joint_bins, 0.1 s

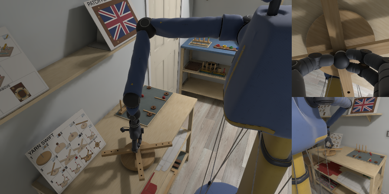R joints 92 -3 -129 95 -52 -1 -93, 632 151 101, 0 -1 -100, 17 -98 1, 22, tips 0 -23 157, 15 20 159, -15 22 160. Torso joints 942. Base. Camera 282 993 1112, 25 -78 -58, -96 -28 -4

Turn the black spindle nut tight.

124 130 133 127 123 125 165 11 128 128 128 128 128 128 128 128 128 130 128 128 128
